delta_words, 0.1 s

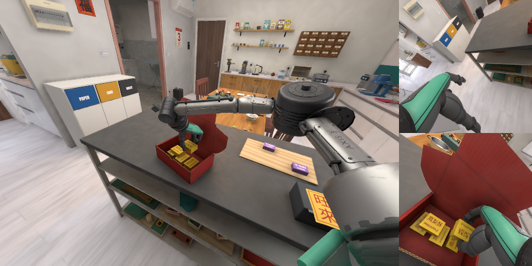R -26 353 463, 0 100 -1, 66 1 75, 39, tips 14 19 124, 24 72 125, 6 74 125, -10 43 55, -22 42 51. L -467 255 121, 0 100 0, 42 0 -91, 96, tips 15 12 123, 23 -106 124, 6 -106 125, -10 -40 66, -22 -39 60. Base. Head -25 25. Camera 463, 3 53 85, 100 -5 0

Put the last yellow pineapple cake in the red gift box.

R down 5 tipaway 0 close 15t501510498i498492498m500497499r500500500l501499500 L right 0t500500500i499500500m500500500r500500500l500501500 B500500500
